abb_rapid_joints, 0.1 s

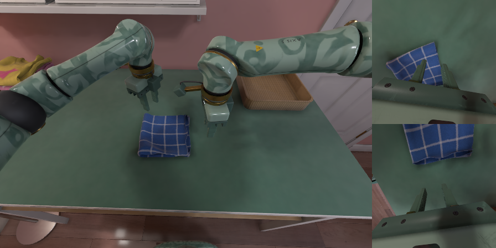R joints 111 24 -103 107 -113 94 -42, 459 -70 89, 0 0 -100, 100 8 0, 38. L joints 85 22 -67 82 119 -130 -20, 569 122 84, 1 0 -100, 85 -53 1, 38. Torso joints 251. Base. Head 0 52. Camera 179 0 458, 62 0 -78, 0 -100 0
T_ROB_R: MoveAbsJ [111.4,24.2,-103.5,107.0,-112.5,94.1,-41.8], vmax, fine, tool0;
T_ROB_R: g_MoveTo 38.2;
T_ROB_L: MoveAbsJ [84.9,22.4,-67.2,82.3,118.5,-129.8,-20.5], vmax, fine, tool0;
T_ROB_L: g_MoveTo 37.8;
Set_torso [250.6];
Set_base [0.0,0.0,0.0];
Set_head [-0.1,51.6];

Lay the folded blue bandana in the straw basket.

T_ROB_R: MoveAbsJ [110.6,23.9,-102.7,105.5,-113.2,95.0,-33.7], vmax, fine, tool0;
T_ROB_L: MoveAbsJ [84.9,23.4,-67.6,82.9,118.5,-129.1,-18.2], vmax, fine, tool0;
